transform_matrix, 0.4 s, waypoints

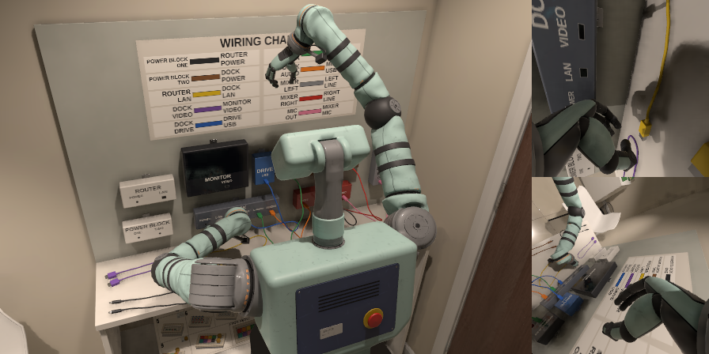R 525 -81 620, 45 -30 -84, 28 94 -19, 31, tips 13 17 105, 17 61 105, 4 61 105. L 579 187 47, -6 63 -77, -100 -9 0, 12, tips 14 -22 90, 14 -57 92, 5 -37 62. Base. Camera -511 346 921, 82 -30 -48, -34 -94 1
right matrix: -0.849 0.276 0.451 0.525 0.149 0.943 -0.297 -0.081 -0.507 -0.185 -0.842 0.620; gripper: 0.031; thumb: 0.013 0.017 0.105; index: 0.017 0.061 0.105; middle: 0.004 0.061 0.105
left matrix: 0.066 -0.996 -0.055 0.579 -0.771 -0.086 0.631 0.187 -0.633 0.000 -0.774 0.047; gripper: 0.012; thumb: 0.014 -0.022 0.090; index: 0.014 -0.057 0.092; middle: 0.005 -0.037 0.062
base: 0.000 0.000 0.000

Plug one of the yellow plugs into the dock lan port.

right thumb: 0.013 0.017 0.104; index: 0.018 0.061 0.106
left matrix: 0.026 -0.999 -0.019 0.582 -0.816 -0.033 0.578 0.185 -0.578 0.000 -0.816 0.002
